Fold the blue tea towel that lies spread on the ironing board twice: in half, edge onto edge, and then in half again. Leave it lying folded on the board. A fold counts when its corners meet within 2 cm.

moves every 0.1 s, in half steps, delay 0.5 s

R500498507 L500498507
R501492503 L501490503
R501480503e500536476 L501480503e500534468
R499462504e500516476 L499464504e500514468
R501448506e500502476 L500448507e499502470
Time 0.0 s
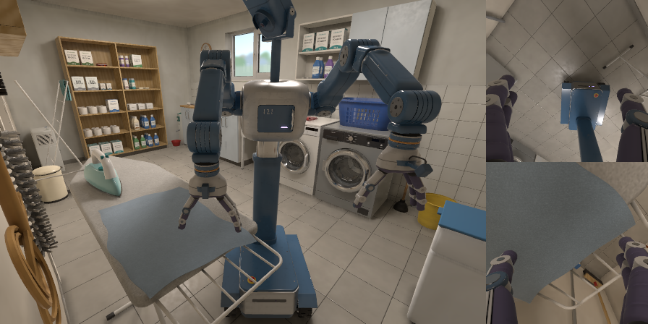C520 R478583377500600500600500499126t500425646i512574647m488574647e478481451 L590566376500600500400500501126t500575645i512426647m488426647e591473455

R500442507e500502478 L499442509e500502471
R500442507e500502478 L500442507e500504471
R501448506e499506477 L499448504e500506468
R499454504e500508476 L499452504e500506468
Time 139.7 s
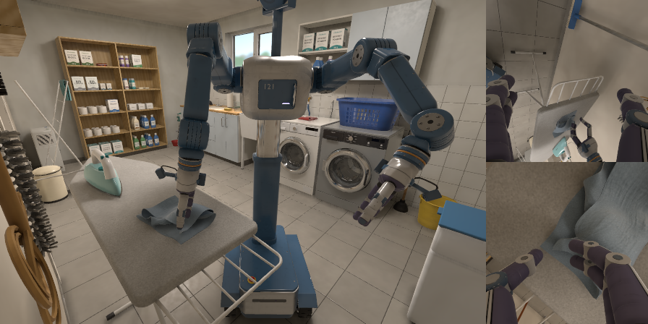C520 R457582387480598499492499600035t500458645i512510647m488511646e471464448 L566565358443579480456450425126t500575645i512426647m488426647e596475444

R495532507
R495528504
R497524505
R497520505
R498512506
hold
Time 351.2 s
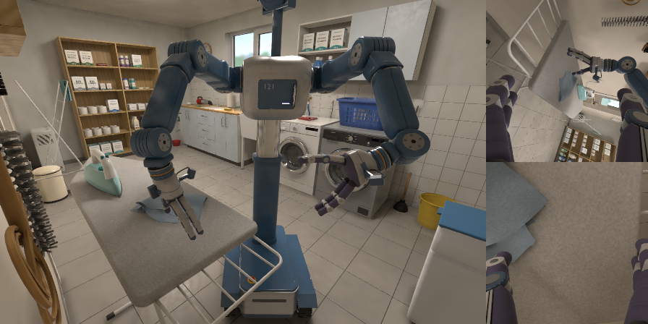C520 R455586386516598510567496426126t500419643i512589639m488589639e457476447 L543555378409541496459409499126t500576646i512426647m488426647e595474444

R511520512
R511518512
R510516514503500499500
R509514516
R506514516
R502516518
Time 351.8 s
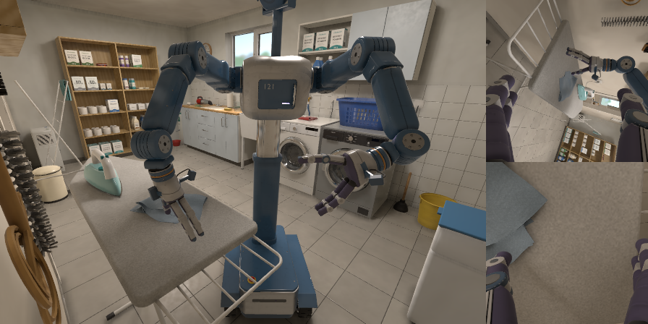C520 R455588385516598510567496426126t500419643i512589639m488589639e458478446 L543555378409541496459409499126t500576646i512426647m488426647e595474444

R501514520
R501512520
R501512520
R503512521
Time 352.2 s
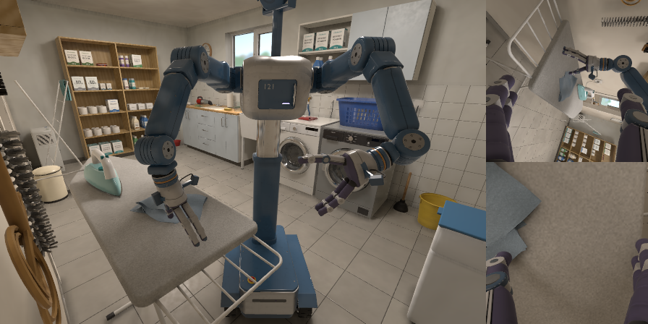C520 R457591385516598510568496426126t500419643i512589639m488589639e459481446 L543555378409541496459409499126t500576646i512426647m488426647e595474444

R503510521
hold
R501508520503502499500
R500506517
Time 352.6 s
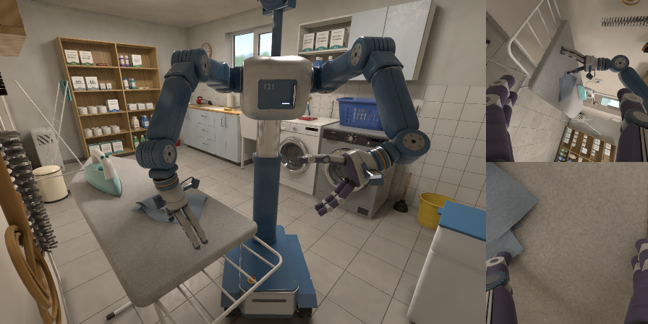C520 R457593385516598510568496426126t500419643i512589639m488589639e459482445 L543555378409541496459409499126t500576646i512426647m488426647e595474444

hold
hold
R508504513
R515504513
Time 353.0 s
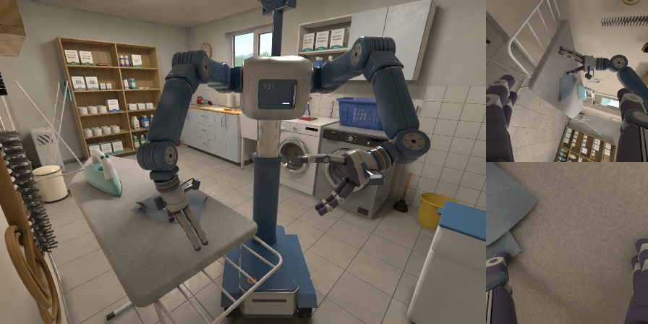C520 R457594385515598511568497427126t500419642i512589639m488589639e460483445 L543555378409540496460409499126t500576646i512426647m488426647e595474444

R521504512
R521504512
R520502514
R519502515
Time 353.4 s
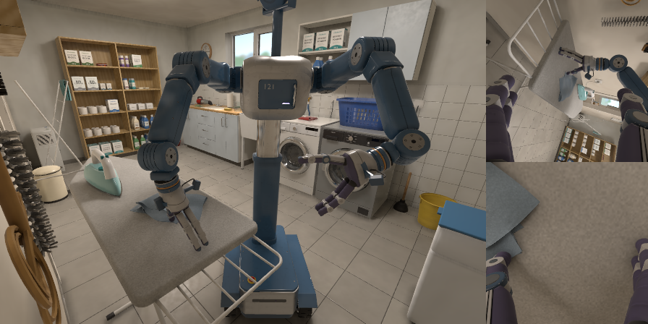C520 R458594386515598512568498426126t500418642i512589639m488589639e460483445 L543555378409541496459409499126t500576646i512426647m488426647e595474444

R516500518498502499500
R514500519
R514498519497502498500
R512498518
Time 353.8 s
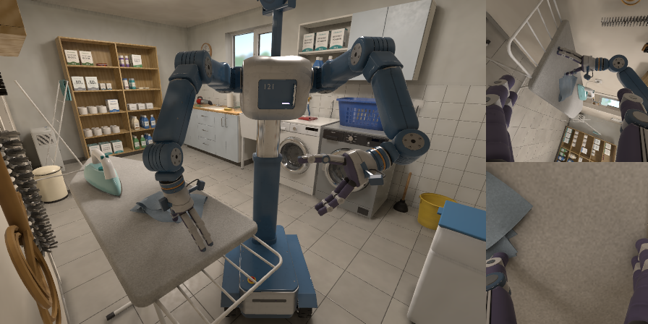C520 R461594386515598511568498426126t500416641i512589639m488589639e462483445 L543555378409541496459409499126t500576646i512426647m488426647e595474444

hold
R503500509
R502500508
hold
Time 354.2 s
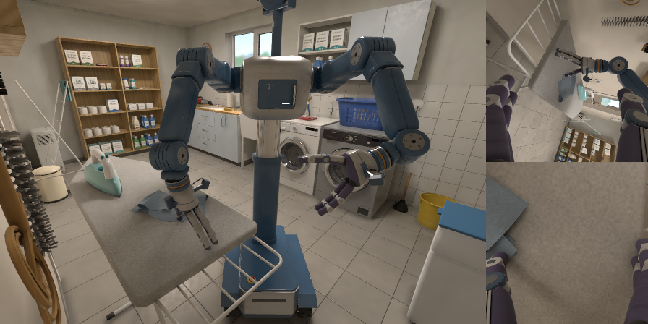C520 R464594387515598511568498426126t500417641i512589639m488589639e463480445 L543555378409541496459409499126t500576646i512426647m488426647e595474444

hold
R506500509
R509500511
R513500513
R513500513
R509500511
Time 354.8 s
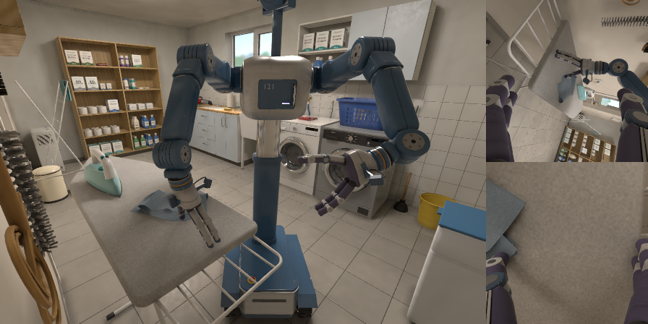C520 R465594388515598510568497426126t500417641i512589639m488589639e464479445 L543555378409541496459409499126t500576646i512426647m488426647e595474444

R504500508498500499500
hold
hold
R500490507
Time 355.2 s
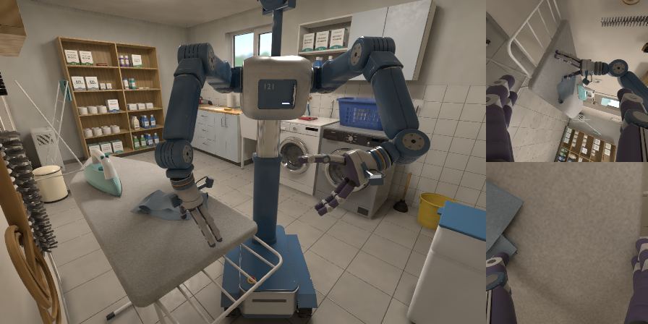C520 R467594389515598510567497426126t500417641i512589639m488589639e465477445 L543555378409541496459409499126t500576646i512426647m488426647e595474444

R500480507
R500472507
R502470508
R507476514
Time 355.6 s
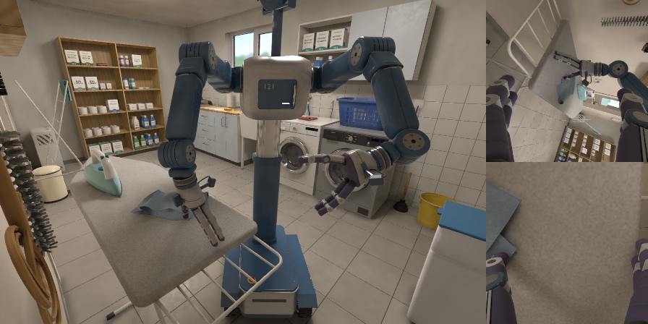C520 R467594389515598510568497427126t500417641i512589639m488589639e465477445 L543555378409541496459409499126t500576646i512426647m488426647e595474444

R512482518
R515486520
R515488520
R509492516
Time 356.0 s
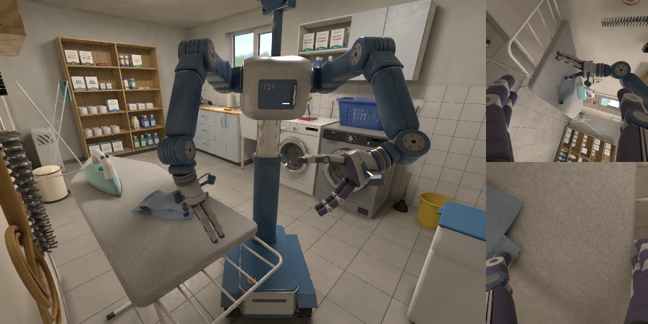C520 R468590390516598510568496426126t500419643i512589639m488589639e465473446 L543555378409541496459409499126t500576646i512426647m488426647e595474444

hold
hold
R499498504
R501498506
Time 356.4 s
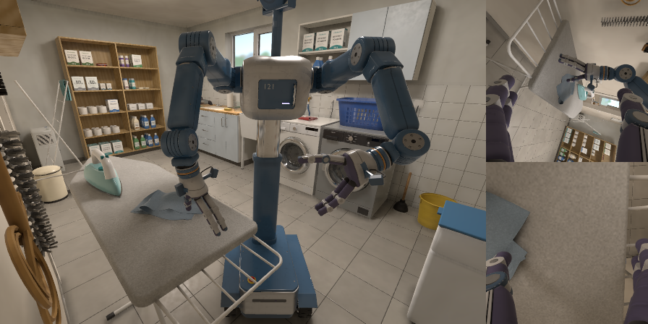C520 R470587392516598509568496426126t500419643i512589639m488589639e466468447 L543555378409541496459409499126t500576646i512426647m488426647e595474444

R510502510
R521508515
R526510518
R525510520
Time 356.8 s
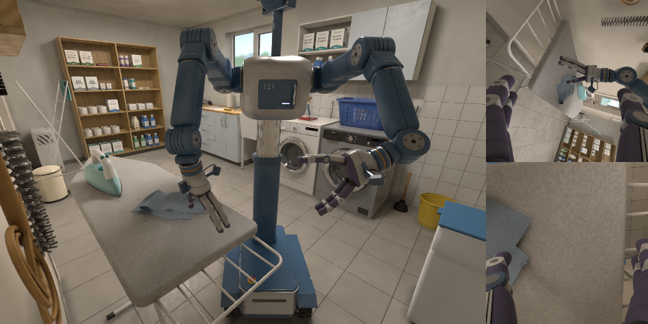C520 R471587393516598510568496426126t500419643i512589639m488589639e466468447 L543555378409541496459409499126t500576646i512426647m488426647e595474444

R522510517
R519508515
R517508514
R517506511
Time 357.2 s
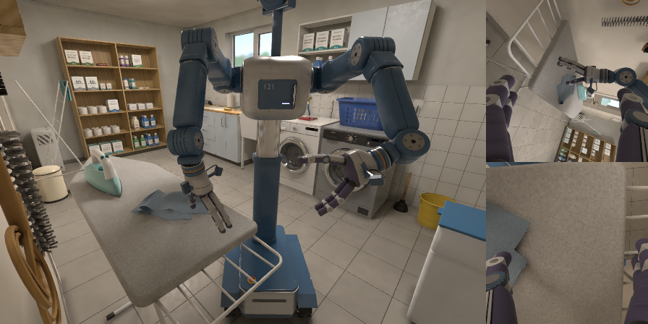C520 R474588395516598510567496426126t500419643i512589639m488589639e469468447 L543555378409541496459409499126t500576646i512426647m488426647e595474444

R510508510
R505508506
R503510507
R501510506
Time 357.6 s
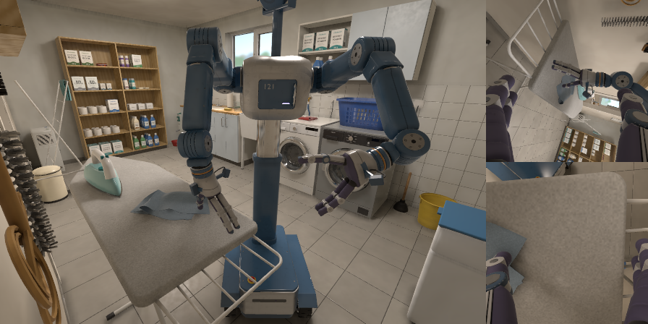C520 R478590397516598510568496426126t500419643i512589639m488589639e472468447 L543555378409541496459409499126t500576646i512426647m488426647e595474444

R499510504
R501508503
hold
R499502504
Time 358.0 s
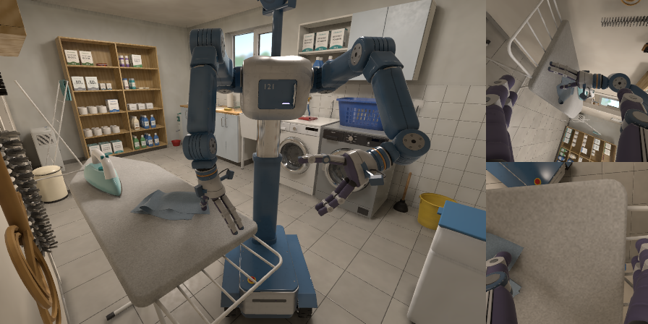C520 R481592398516598510567496426126t500419643i512589639m488589639e473469446 L543555378409541496459409499126t500576646i512426647m488426647e595474444

hold
hold
hold
R493500503
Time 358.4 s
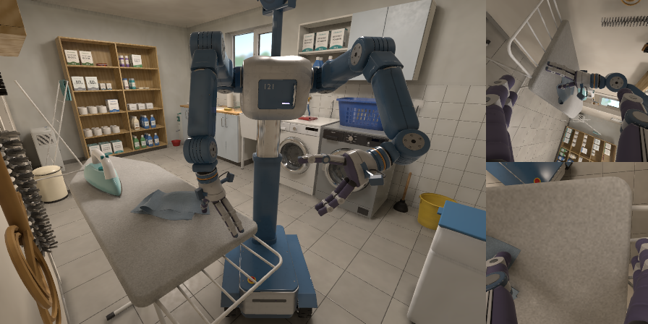C520 R481594398516598510567497426126t500418642i512589639m488589639e473470446 L543555378409541496459409499126t500576646i512426647m488426647e595474444

R487500498
R483500496
R483500493
R483500493
R485500494
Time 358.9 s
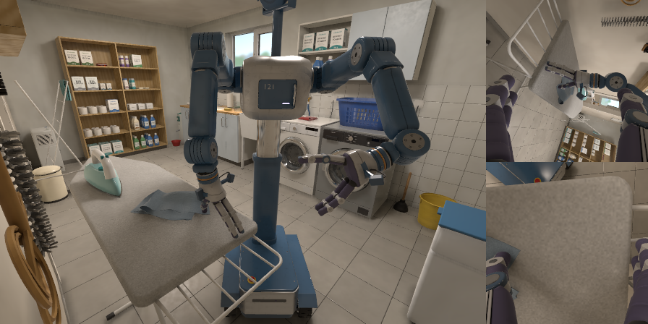C520 R480594398515598510567497426126t500419642i512589639m488589639e473471446 L543555378409540496460409499126t500576646i512426647m488426647e595474444

R483500496
R482498495
R483500496
R483500496
